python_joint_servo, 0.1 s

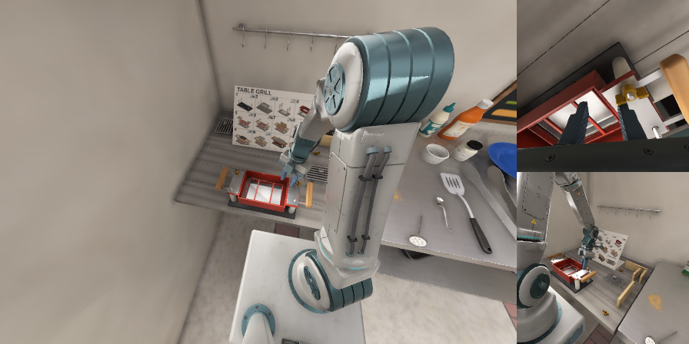R joints -27 20 -15 129 20 42 27, 388 115 116, -18 11 -98, -51 -86 0, 36. Torso joints 537. Base. Camera -6 164 717, 56 11 -82, 19 -98 0
arm.servo_j([-0.476, 0.353, -0.266, 2.249, 0.354, 0.736, 0.473])
arm.gripper.move(0.036)
torso.move(0.537)
base.move(0.000, 0.000, 0.000)

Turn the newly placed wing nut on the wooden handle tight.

arm.servo_j([-0.446, 0.389, -0.270, 2.187, 0.353, 0.765, 0.448])
